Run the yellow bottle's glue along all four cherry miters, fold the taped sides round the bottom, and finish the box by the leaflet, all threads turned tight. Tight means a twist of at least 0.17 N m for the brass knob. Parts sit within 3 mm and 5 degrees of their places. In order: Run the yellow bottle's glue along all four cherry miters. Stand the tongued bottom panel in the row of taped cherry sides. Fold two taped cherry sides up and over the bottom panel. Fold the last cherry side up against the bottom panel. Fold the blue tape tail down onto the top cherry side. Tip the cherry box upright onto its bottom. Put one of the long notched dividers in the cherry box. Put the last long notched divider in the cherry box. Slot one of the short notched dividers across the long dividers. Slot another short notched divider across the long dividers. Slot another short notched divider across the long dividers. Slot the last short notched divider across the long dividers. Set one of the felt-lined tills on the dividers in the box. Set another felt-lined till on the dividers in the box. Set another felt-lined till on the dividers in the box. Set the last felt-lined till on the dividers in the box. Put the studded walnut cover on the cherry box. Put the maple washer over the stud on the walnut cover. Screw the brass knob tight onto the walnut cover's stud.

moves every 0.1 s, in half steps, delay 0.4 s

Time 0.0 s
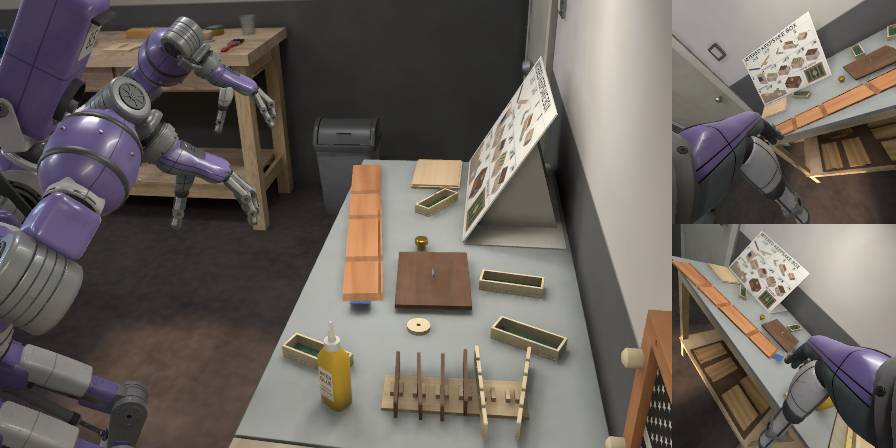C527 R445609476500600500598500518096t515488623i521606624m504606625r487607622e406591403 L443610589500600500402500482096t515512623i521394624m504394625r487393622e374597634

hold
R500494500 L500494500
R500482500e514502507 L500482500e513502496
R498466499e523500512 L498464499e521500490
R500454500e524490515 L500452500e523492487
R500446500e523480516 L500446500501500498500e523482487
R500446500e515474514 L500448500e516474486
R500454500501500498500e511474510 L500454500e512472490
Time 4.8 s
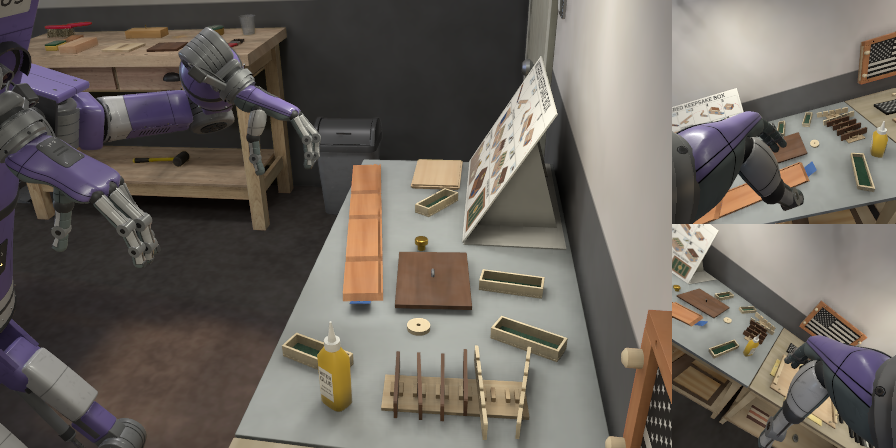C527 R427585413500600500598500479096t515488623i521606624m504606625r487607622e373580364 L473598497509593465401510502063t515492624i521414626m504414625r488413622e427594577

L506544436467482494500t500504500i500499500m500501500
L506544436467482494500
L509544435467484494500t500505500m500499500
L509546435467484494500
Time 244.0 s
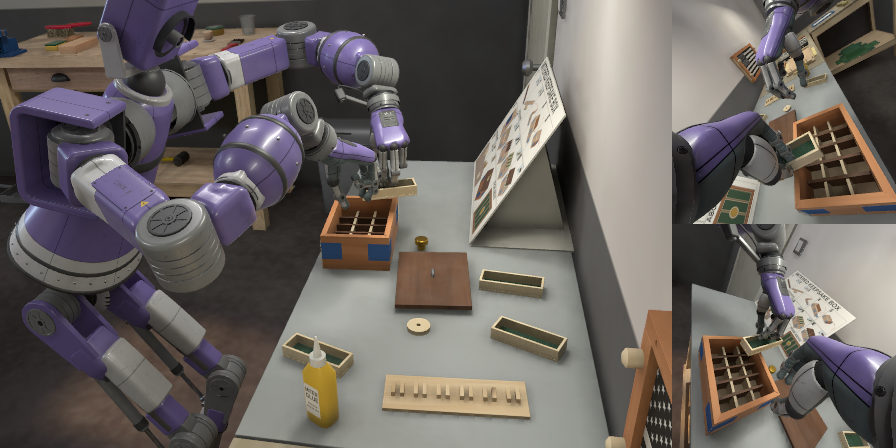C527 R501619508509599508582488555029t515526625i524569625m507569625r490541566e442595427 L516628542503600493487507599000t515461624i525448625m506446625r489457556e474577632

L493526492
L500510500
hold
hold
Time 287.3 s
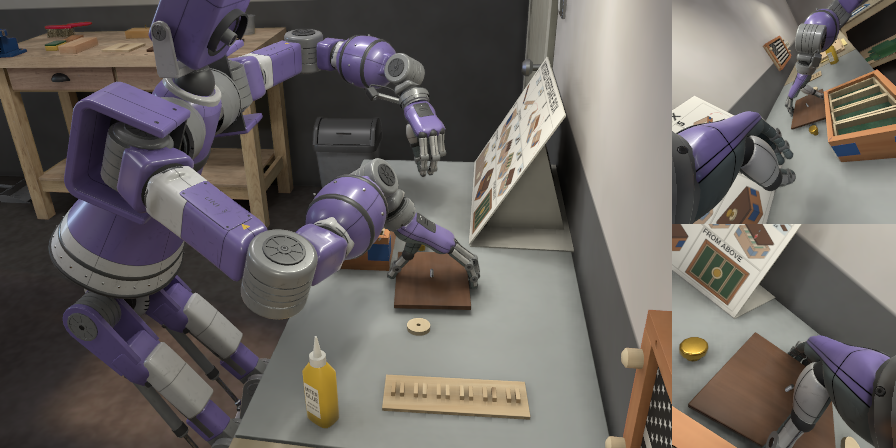C527 R535657498500600500599500487096t515474615i521617618m504617619r487617615e474611434 L539632566505599484470517594014t515468625i524439625m507439625r490460566e476583645

R500492500i499485506m500493502r500495502
R500482500t498517506
R502462501
R502450501i500486505r501495502e511472497
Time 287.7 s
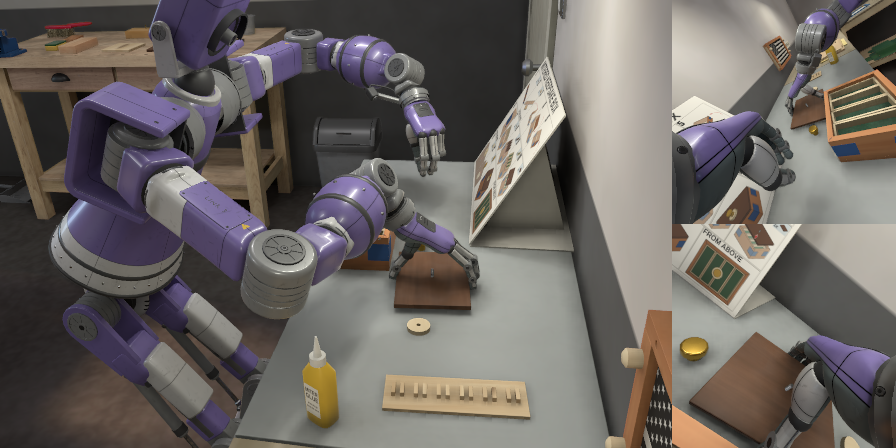C527 R535657498500600500599500487096t516476616i521617618m504617619r487616617e474611434 L539632566505599484470517594014t515468625i524439625m507439625r490460566e476583645

R500462500
hold
R500496500
hold
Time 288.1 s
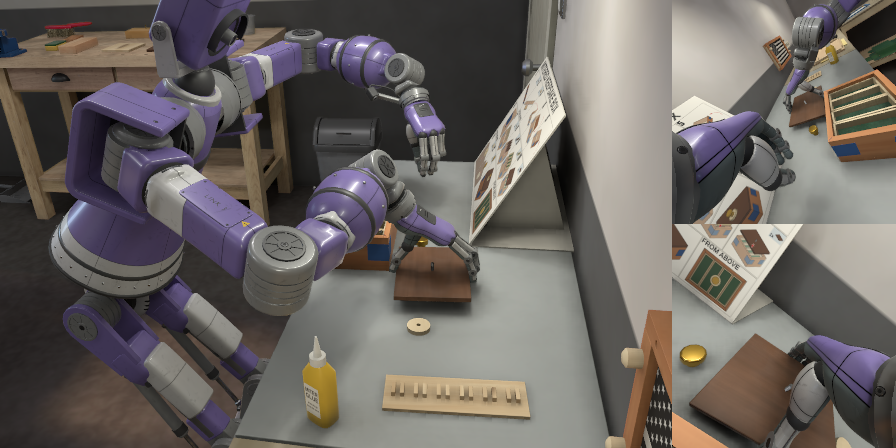C527 R535650498500600500599500487096t516476617i521616618m504616619r487616617e475608434 L539632566505599484470517594014t515468625i524439625m507439625r490460566e476583645

R503492504
R511462514t497516505i500485505
R517428529499502497500
R512414542
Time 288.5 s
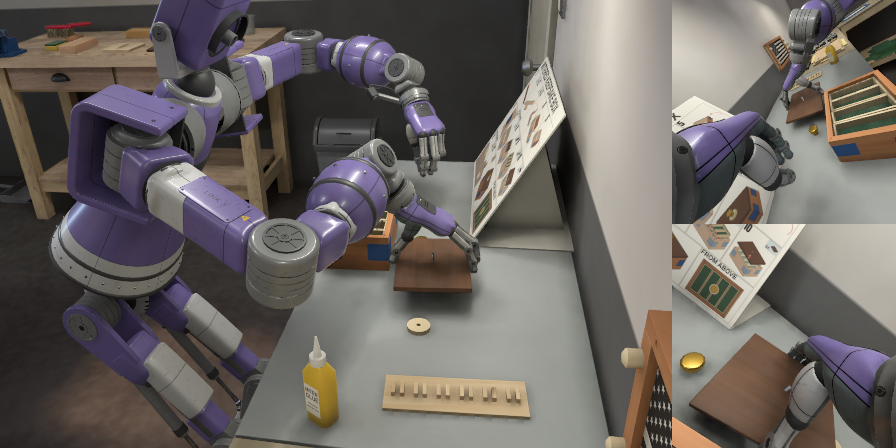C527 R535648498500600500599500487096t516476617i521616618m504616619r487616617e475607434 L539632566505599484470517594014t515468625i524439625m507439625r490460566e476583645

R498422555e541460543
R474454568500502500500e536474548
R451482574499502497500e532492552
R436496580e530488551
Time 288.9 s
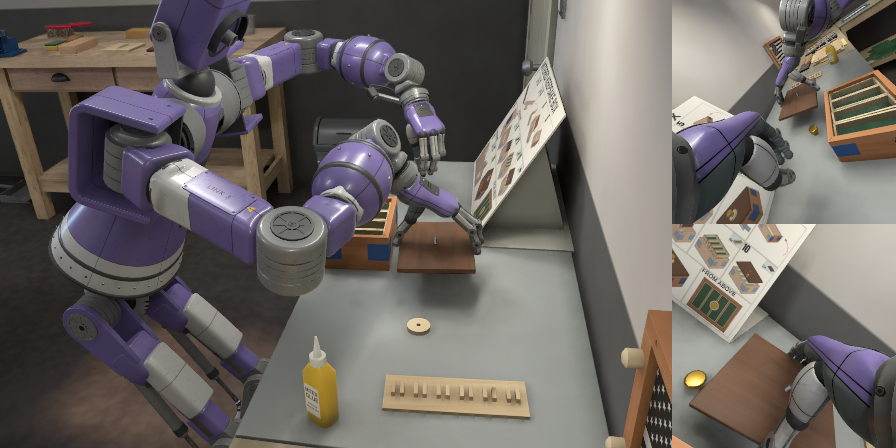C527 R537639502501600500599499486096t515476617i521616618m504616619r488616617e479604436 L539632566505599484470517594014t515468625i524439625m507439625r490460566e476583645

R431500577501502498500e530462551
R424498569e528440550
R420500560500502500500e525434551
R415504555t498514505i500484506m501493502e523430557
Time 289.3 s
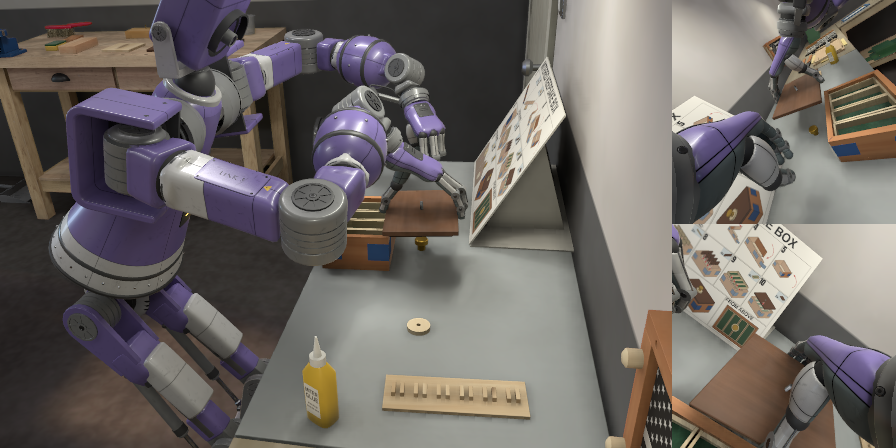C527 R530630516502600499599497485096t515476617i521616618m504616619r488616617e486599446 L539632566505599484470517594014t515468625i524439625m507439625r490460566e476583645

R421512549498500499500e518432561
R448524532e510450546
R477530515e504474527
R495520504e501490512
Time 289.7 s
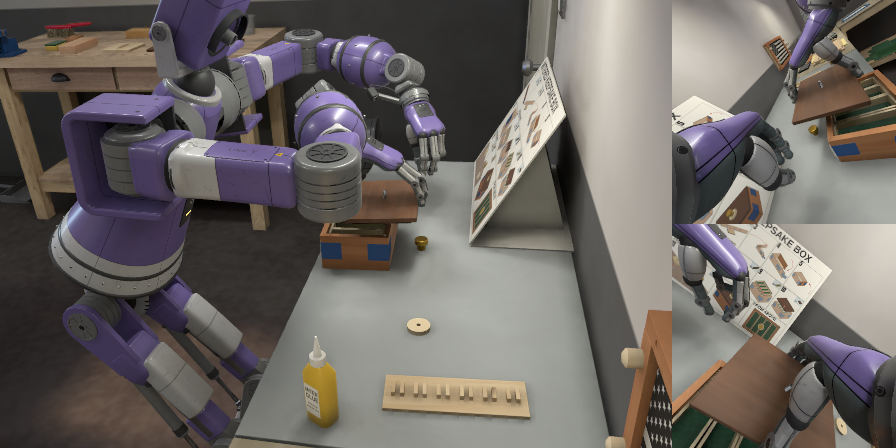C527 R514630530504600499599496484096t515476617i521616618m504616619r488616617e492589457 L539632566505599484470517594014t515468625i524439625m507439625r490460566e476583645

R500508500502502501500e500494500
R500500500
hold
hold
